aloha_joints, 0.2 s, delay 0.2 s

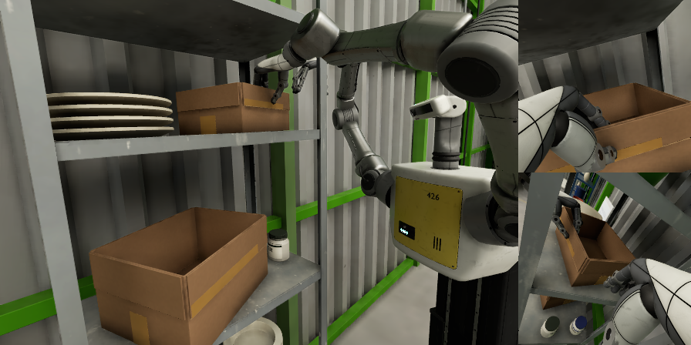R joints 15 129 61 92 129 -110 44, 293 -359 624, 8 7 -99, 100 2 8, 104, tips 9 -10 133, 25 112 135, 7 113 135, -11 113 131. L joints 131 46 -72 93 107 -42 59, 519 -186 577, -2 -58 -82, -71 59 -39, 5, tips 16 -35 133, 25 -58 135, 6 -56 135, -11 -56 132. Torso joints 886. Camera 747 580 479, -23 -96 -16, -97 24 -4
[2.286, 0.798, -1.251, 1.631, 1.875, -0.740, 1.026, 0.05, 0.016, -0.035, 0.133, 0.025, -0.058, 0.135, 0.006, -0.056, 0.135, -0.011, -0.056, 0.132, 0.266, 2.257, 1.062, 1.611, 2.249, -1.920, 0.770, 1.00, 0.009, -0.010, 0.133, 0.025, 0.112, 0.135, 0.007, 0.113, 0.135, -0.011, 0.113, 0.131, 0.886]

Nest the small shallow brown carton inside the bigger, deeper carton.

[2.286, 0.851, -1.266, 1.697, 1.779, -0.650, 1.087, 0.00, 0.018, -0.053, 0.127, 0.023, -0.047, 0.131, 0.006, -0.050, 0.132, -0.011, -0.051, 0.130, 0.267, 2.258, 1.063, 1.612, 2.250, -1.920, 0.772, 1.00, 0.009, -0.010, 0.133, 0.025, 0.112, 0.135, 0.007, 0.113, 0.135, -0.011, 0.113, 0.131, 0.886]
